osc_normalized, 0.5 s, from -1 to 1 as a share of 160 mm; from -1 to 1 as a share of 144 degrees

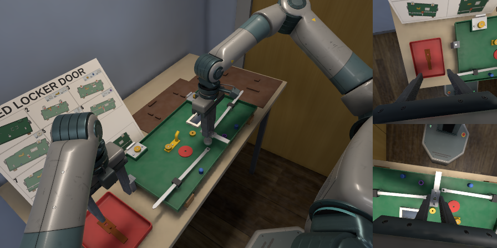R 529 -10 65, 0 0 -100, -8 100 0, 27. L 525 399 128, 0 0 -100, 9 -100 0, 80. Camera 166 491 686, 50 -53 -69, -76 -65 -5

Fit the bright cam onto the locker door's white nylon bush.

[0.000, 0.003, -0.130, 0.000, -0.003, 0.004, 1.00, 0.000, 0.000, 0.000, 0.000, 0.000, 0.000, -0.25]
